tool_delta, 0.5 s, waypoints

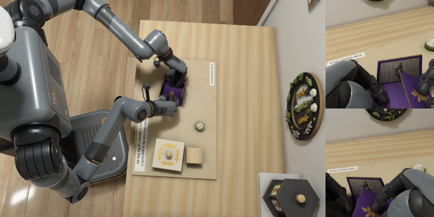R 43 1130 396, 13 74 66, 93 14 -34, 0, tips 17 36 124, 24 57 125, 6 44 75, -13 40 67. L 67 1155 471, -12 89 -43, -99 -13 0, 0, tips 17 -36 124, 24 -57 125, 6 -44 75, -13 -40 66. Base. Camera 1181, 1 96 29, 100 -1 0

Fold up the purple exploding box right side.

R479509519500500500500t500500500i500500501m500500500r500500500 L490501478499503500501t500500500i500500500m500500500r500500500 B500500500
